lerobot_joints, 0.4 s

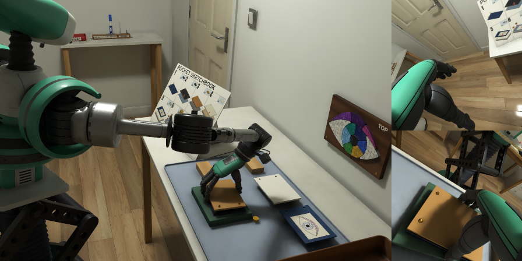R joints 94 51 -111 59 -58 100 38, 458 -388 49, -5 -4 -100, -84 54 2, 96, tips 4 -9 122, 23 105 122, 3 105 122, -15 104 118, -30 108 100. L joints 7 75 50 113 83 -104 12, 383 457 387, 0 0 -100, -100 0 0, 96, tips 15 12 123, 21 -106 124, 4 -106 125, -13 -107 122, -28 -104 102. Torso joints 227. Base. Camera -329 -978 771, 66 60 -45, 69 -72 3
{"right_j1.pos": 93.9, "right_j2.pos": 51.1, "right_j3.pos": -110.5, "right_j4.pos": 59.0, "right_j5.pos": -58.3, "right_j6.pos": 100.2, "right_j7.pos": 38.1, "right_grip.pos": 100, "right_thumb_x.pos": 3.8, "right_thumb_y.pos": -9.2, "right_thumb_z.pos": 122.2, "right_index_x.pos": 22.8, "right_index_y.pos": 105.3, "right_index_z.pos": 122.4, "right_middle_x.pos": 3.0, "right_middle_y.pos": 104.8, "right_middle_z.pos": 121.7, "right_ring_x.pos": -14.6, "right_ring_y.pos": 104.4, "right_ring_z.pos": 118.5, "right_little_x.pos": -29.8, "right_little_y.pos": 107.6, "right_little_z.pos": 100.2, "left_j1.pos": 6.6, "left_j2.pos": 75.1, "left_j3.pos": 49.9, "left_j4.pos": 113.2, "left_j5.pos": 83.2, "left_j6.pos": -103.7, "left_j7.pos": 11.8, "left_grip.pos": 100, "left_thumb_x.pos": 15.0, "left_thumb_y.pos": 12.0, "left_thumb_z.pos": 123.1, "left_index_x.pos": 21.1, "left_index_y.pos": -105.7, "left_index_z.pos": 124.2, "left_middle_x.pos": 4.0, "left_middle_y.pos": -106.2, "left_middle_z.pos": 125.3, "left_ring_x.pos": -12.6, "left_ring_y.pos": -106.9, "left_ring_z.pos": 121.5, "left_little_x.pos": -28.1, "left_little_y.pos": -104.4, "left_little_z.pos": 102.2, "t1.pos": 226.9, "forward.pos": 0.0, "left.pos": 0.0, "turn_left.pos": 0.0}

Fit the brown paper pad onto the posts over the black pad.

{"right_j1.pos": 93.6, "right_j2.pos": 51.0, "right_j3.pos": -110.5, "right_j4.pos": 58.9, "right_j5.pos": -58.3, "right_j6.pos": 100.0, "right_j7.pos": 38.1, "right_grip.pos": 89, "right_thumb_x.pos": 3.8, "right_thumb_y.pos": -7.2, "right_thumb_z.pos": 122.2, "right_index_x.pos": 22.8, "right_index_y.pos": 104.3, "right_index_z.pos": 122.4, "right_middle_x.pos": 3.0, "right_middle_y.pos": 103.8, "right_middle_z.pos": 121.7, "right_ring_x.pos": -14.6, "right_ring_y.pos": 103.4, "right_ring_z.pos": 118.5, "right_little_x.pos": -29.8, "right_little_y.pos": 108.6, "right_little_z.pos": 100.2, "left_j1.pos": 6.6, "left_j2.pos": 75.1, "left_j3.pos": 49.9, "left_j4.pos": 113.2, "left_j5.pos": 83.2, "left_j6.pos": -103.7, "left_j7.pos": 11.8, "left_grip.pos": 100, "left_thumb_x.pos": 15.0, "left_thumb_y.pos": 12.0, "left_thumb_z.pos": 123.1, "left_index_x.pos": 21.1, "left_index_y.pos": -105.7, "left_index_z.pos": 124.2, "left_middle_x.pos": 4.0, "left_middle_y.pos": -106.2, "left_middle_z.pos": 125.3, "left_ring_x.pos": -12.6, "left_ring_y.pos": -106.9, "left_ring_z.pos": 121.5, "left_little_x.pos": -28.1, "left_little_y.pos": -104.4, "left_little_z.pos": 102.2, "t1.pos": 227.0, "forward.pos": 0.0, "left.pos": -0.1, "turn_left.pos": 0.0}
